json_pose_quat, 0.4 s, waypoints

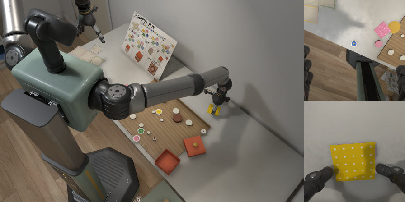R 587 -559 24, 0 1 -100, 100 6 0, 62, tips 0 -40 139, 23 103 129, 0 39 140, -23 103 129. L 449 183 396, 0 0 -100, 0 -100 0, 126, tips 0 76 145, 23 -74 147, 0 -74 147, -23 -74 147. Base. Camera -320 -580 1252, 51 26 -82, 46 -89 1
{"right": {"position": [0.587, -0.559, 0.024], "rotation": [0.005, -0.684, -0.729, -0.003], "gripper": 0.062, "thumb": [0.000, -0.040, 0.139], "index": [0.023, 0.103, 0.129], "middle": [0.000, 0.039, 0.140], "ring": [-0.023, 0.103, 0.129]}, "left": {"position": [0.449, 0.183, 0.396], "rotation": [0.000, -1.000, 0.000, 0.001], "gripper": 0.126, "thumb": [0.000, 0.076, 0.145], "index": [0.023, -0.074, 0.147], "middle": [0.000, -0.074, 0.147], "ring": [-0.023, -0.074, 0.147]}, "base": [0.000, 0.000, 0.000]}

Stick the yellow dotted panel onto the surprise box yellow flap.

{"right": {"position": [0.588, -0.560, 0.007], "rotation": [0.004, -0.684, -0.729, -0.007]}}
